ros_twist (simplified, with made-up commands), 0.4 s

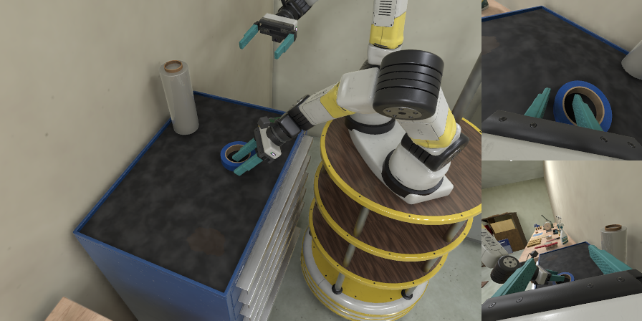R 451 -236 266, 71 69 -13, 70 -72 1, 110. L 584 -18 22, 74 -10 -67, -14 -99 0, 48. Camera 713 698 819, -13 -67 -73, -97 24 -5

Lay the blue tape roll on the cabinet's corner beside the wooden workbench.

right_twist: {linear: {x: 0.000, y: 0.000, z: 0.000}, angular: {x: 0.00, y: 0.00, z: 0.00}}
right_gripper: {position: 0.110}
left_twist: {linear: {x: 0.000, y: 0.000, z: 0.000}, angular: {x: 0.00, y: 0.00, z: 0.00}}
left_gripper: {position: 0.013}
